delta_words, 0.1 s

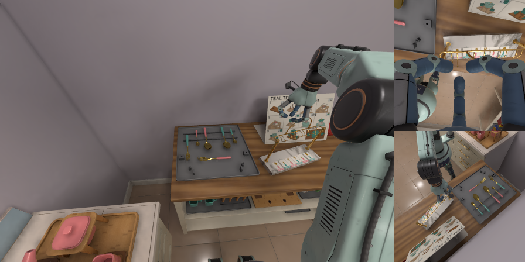R 425 391 496, -2 100 3, 96 2 -26, 22, tips 0 -19 133, 17 10 133, -17 9 133. Base. Head -3 44. Camera 673, 0 69 72, 100 0 0

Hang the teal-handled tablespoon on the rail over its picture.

R left 21 down 7 away 2 tipnear 1 ccw 13t500500500i500500500m500500500
